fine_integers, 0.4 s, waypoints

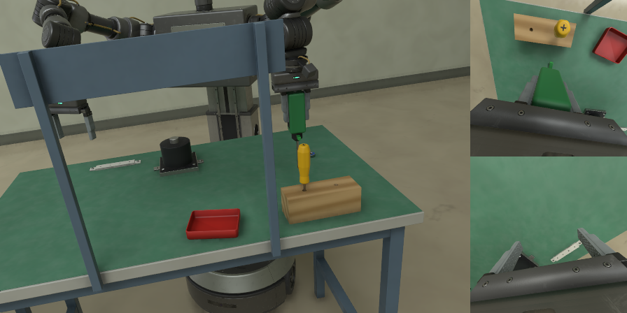R 594 -237 201, 0 0 -100, 0 -100 0, 110. L 512 418 238, 0 0 -100, 39 -92 0, 42. Base. Camera 1483 615 575, -85 -33 -41, -32 94 -10
59439,-23708,20132,31408,-40,19,11000,51174,41756,23812,-30762,-6253,-49,4179,0,0,0

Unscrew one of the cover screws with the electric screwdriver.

59413,-23690,20136,31409,-39,24,11000,44774,28506,22516,-31128,-4347,4,3011,13,0,5
